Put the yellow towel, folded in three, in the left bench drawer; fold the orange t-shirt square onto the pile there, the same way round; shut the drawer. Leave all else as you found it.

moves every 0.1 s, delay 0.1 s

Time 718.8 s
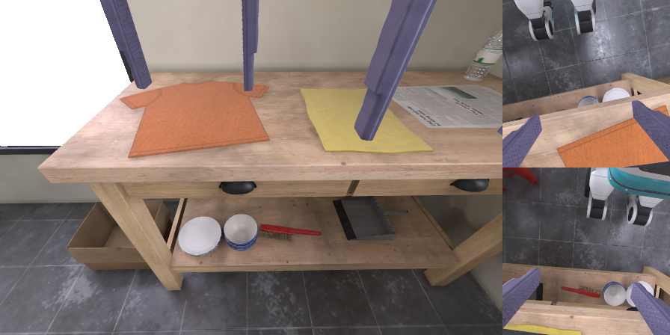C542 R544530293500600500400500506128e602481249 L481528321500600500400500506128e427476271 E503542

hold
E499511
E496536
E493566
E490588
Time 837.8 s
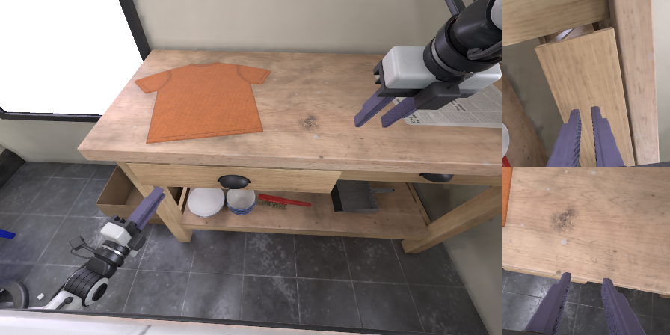C552 R561573335501591542600500498044e621537270 L432636334532509594510401506016e394595206 E503552

L514501494496505507500
L517500494495505508504
L520499494495505509500
L523499494495506509504
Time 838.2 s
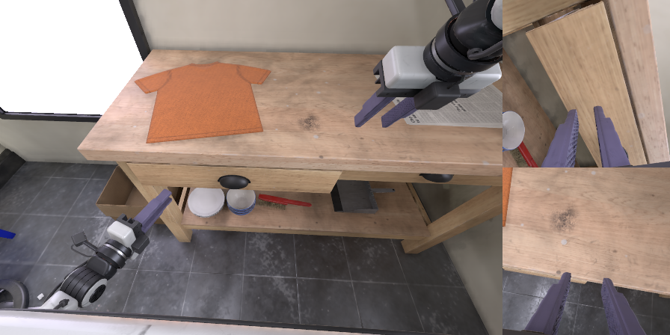C552 R561573335501591542600500498044e621537270 L440637331537520591523403511023e392593205 E503552

L527498493495506509500
L529497493495506508504
L530496493495506508500
L531496493495506509505
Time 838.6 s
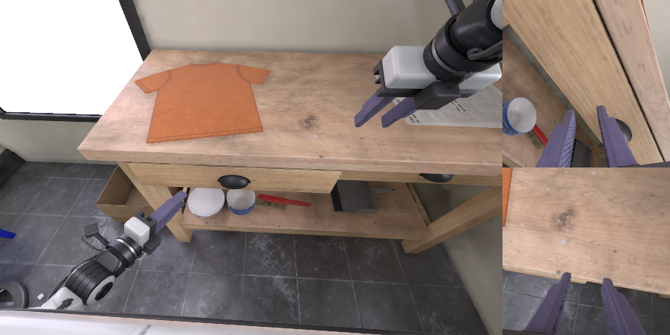C552 R561573335501591543600500498044e621537270 L451636328542532585537409516031e392593205 E503552

L533495493495506509500e511510505
L534494493495506509504e513512508
L534494493494506509500
R500500500 L532494494494506509504
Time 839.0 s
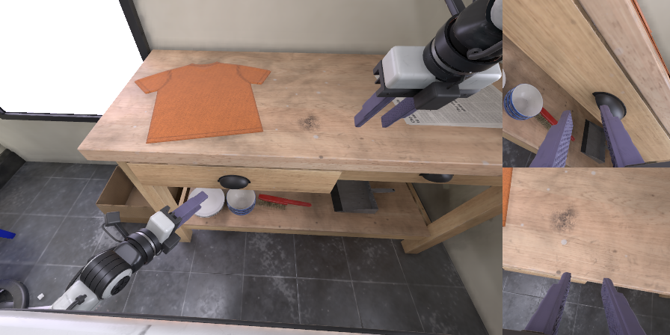C552 R561573335501591543600500498044e621537270 L466634324543544578552416519040e396597207 E503552

L531493494495506509500
L530492494495506509500
L529491495494507510500e517514528
L528490495493507511500e520515534
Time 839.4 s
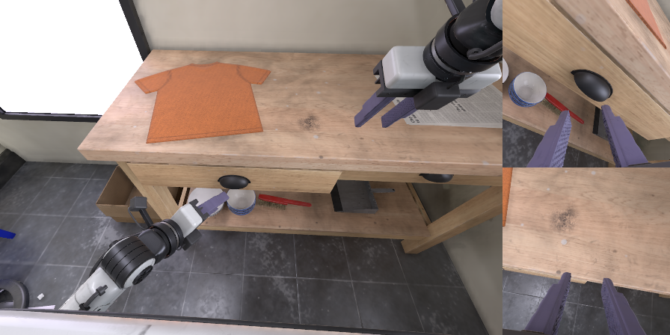C552 R561573335501591542600500498044e621537270 L480630322542557571565427520044e402603216 E503552

L527488495492507511500e524514540
L527485495493508511500e529512544
L527482495493508512500
L526480495493507512500
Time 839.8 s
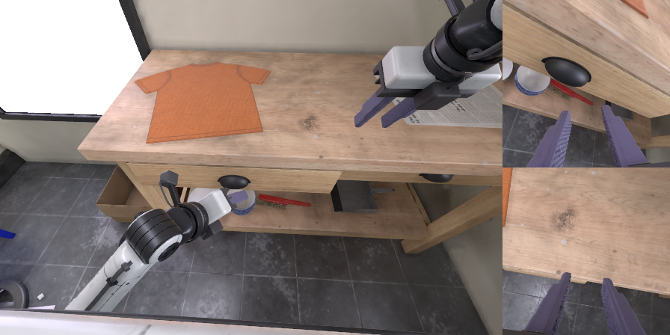C552 R561573335501591542600500498044e621537270 L492624320539570559579441519044e413609232 E503552

L526479496493507511500
L525479496492507511500
L523478496492507511500
L522478495493507511500
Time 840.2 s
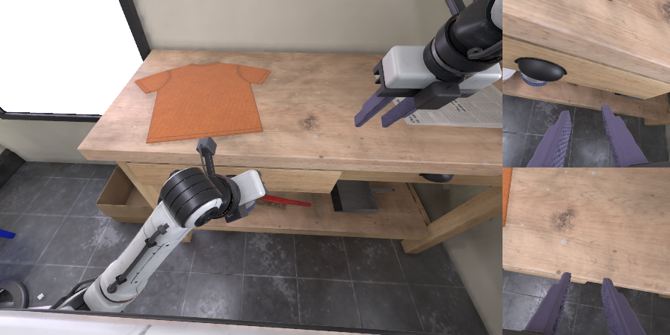C552 R561573335501591543600500498044e621537270 L503614318531582548589458515044e431609255 E503552

L518481496495506509500e530482536
L515484497496505506500e500469549
L511488497496504506500e484458557
L509488497496504506500e491455551
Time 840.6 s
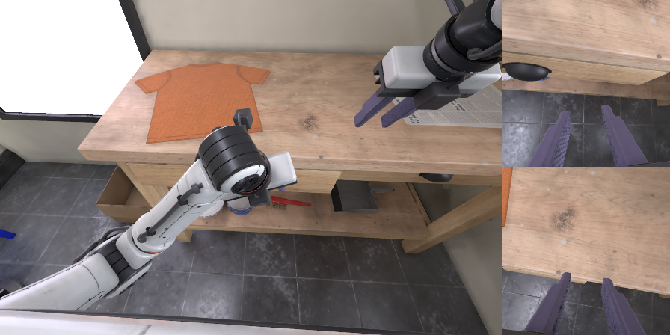C552 R561573335501590543600500498044e621537270 L511606316523589540595471510044e442600274 E503552

L514484496495504506500e502455543
L516481495495504506500e510454536
L516480493496504505500e513456529
L515480492496504505500e515460522
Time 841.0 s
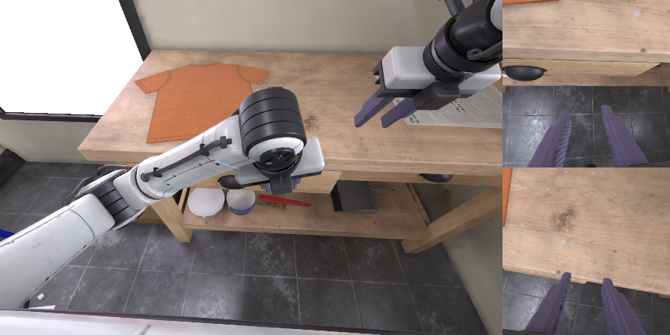C552 R561573335501590543600500498044e621537270 L517599314516593533598481505044e442579294 E503552

L514480492496504505500e517461517
L513481491496504505500e517463513
L511482491496504505500e517467509
L511482491496503505500e517470506
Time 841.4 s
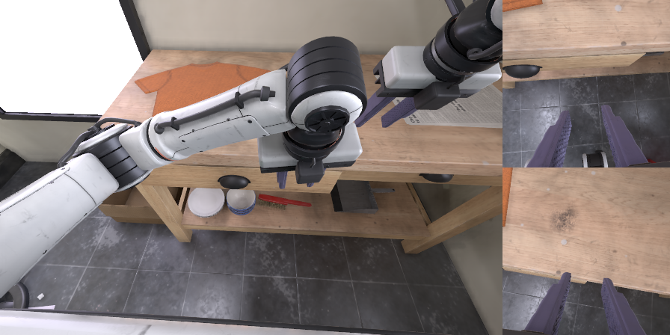C552 R561573335501591543600500498044e621537270 L523591310509596527600490501044e449562302 E503552

L510482491497503505500e517471504
L509482491497504505500e514471503
L508483492497503504500e512471502
L506488494498502503500e508477501
